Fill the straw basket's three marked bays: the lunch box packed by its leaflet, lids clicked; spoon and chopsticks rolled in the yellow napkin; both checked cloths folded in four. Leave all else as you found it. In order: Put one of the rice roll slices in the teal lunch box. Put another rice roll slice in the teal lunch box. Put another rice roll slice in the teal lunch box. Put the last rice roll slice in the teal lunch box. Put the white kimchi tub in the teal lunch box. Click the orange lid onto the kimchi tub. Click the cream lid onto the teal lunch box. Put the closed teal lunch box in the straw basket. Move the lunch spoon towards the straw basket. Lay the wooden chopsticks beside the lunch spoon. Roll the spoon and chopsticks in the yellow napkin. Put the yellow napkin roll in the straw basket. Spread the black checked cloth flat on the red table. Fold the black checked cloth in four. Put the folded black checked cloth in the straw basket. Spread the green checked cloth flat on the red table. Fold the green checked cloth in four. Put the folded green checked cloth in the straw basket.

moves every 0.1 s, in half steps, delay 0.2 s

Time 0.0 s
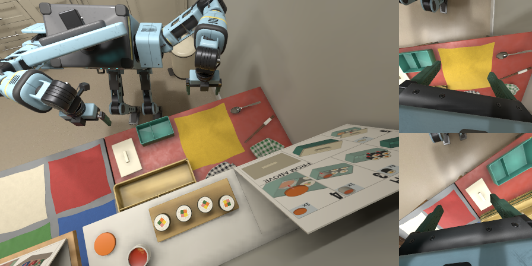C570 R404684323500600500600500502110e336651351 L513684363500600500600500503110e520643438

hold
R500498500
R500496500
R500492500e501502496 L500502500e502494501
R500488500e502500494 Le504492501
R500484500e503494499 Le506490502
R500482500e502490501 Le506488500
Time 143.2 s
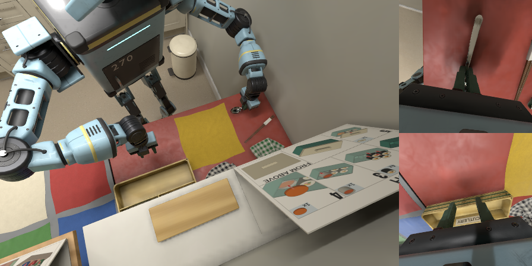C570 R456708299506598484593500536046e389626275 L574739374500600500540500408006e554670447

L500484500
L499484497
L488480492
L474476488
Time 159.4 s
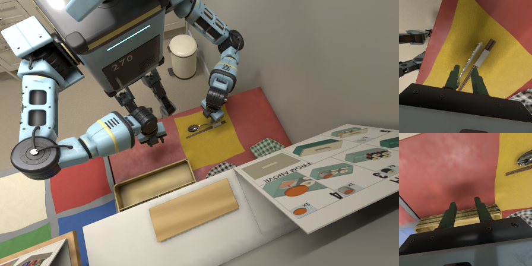C570 R463714313505599488593500536043e403630277 L526729352497600498567500426028e546680426

R522518543 L514500523502466501500
R522516543504500501500 L514500523502464501500
R522514543504498501500 L514500521500464500503
R523516541504500501500 L514500523501466498500
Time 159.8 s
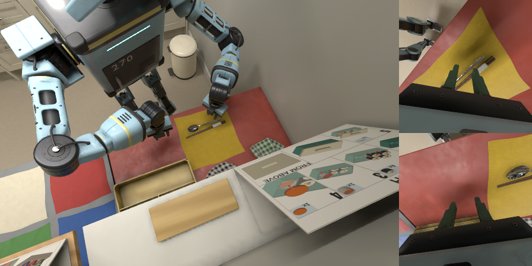C570 R469717323503600491593500536043e412633280 L529729357498600499584501446031e546681432

R522516543504500501500 L514500521503466499500
R521516542504500501500 L514500521502466501500
R522516543504500501497 L514500523502466501503
R522516543504500501497e537514524 L514500523502466501500
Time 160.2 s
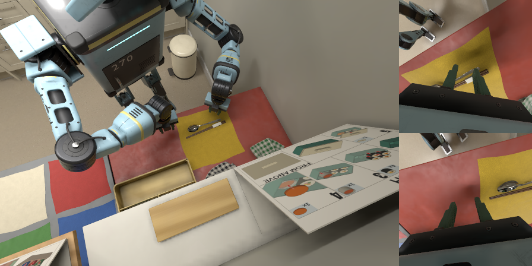C570 R474721332502600494593500536043e421637284 L532729361499600499596501471034e546682437

R522514543504500501497e535512523 L516500524502466501500
R522516543504500501500e533516523 L516498522500464500500
R522518543506500502500e532520525 L512502523502464501500
R523514541 L514498523503466499500
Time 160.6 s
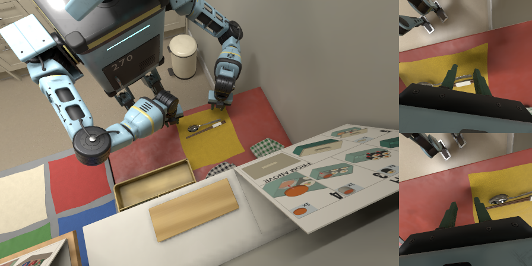C570 R479724341501600497593500536040e430641289 L535728367499600499600501497037e546682442

R521514540504500501500 L512500521501468498503
R516514530 L510506516500476500500
R509514518 L507510513500484500500
R507514511 L505510510500488500500
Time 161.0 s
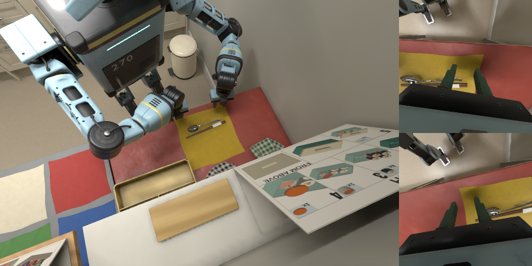C570 R484728350500600500593500536040e437645295 L538728371500600500597500522040e546682447

R507514513 L503510509500488500500
R507514513 L503512509500488500500
R507512513 L503512509500488500500
R504506508 L503506505
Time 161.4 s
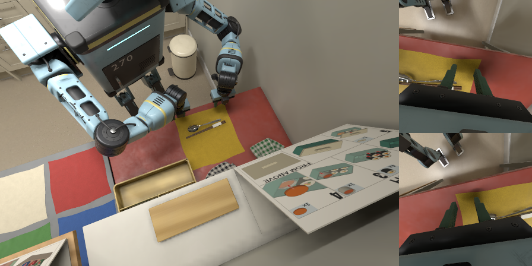C570 R485731353500600500593500536040e439648297 L539731374500600500595500532040e545683450

hold
hold
hold
hold
R501512496 L502512501e504496501
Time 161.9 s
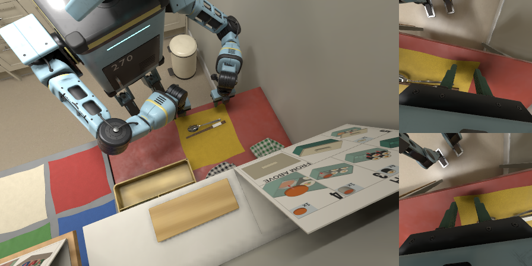C570 R486732354500600500593500536040e441649299 L540732375500600500593500536040e545683451

R502522492 L504522499
R500526492 L506526500
R500524492 L504524499
R501520496 L502518501
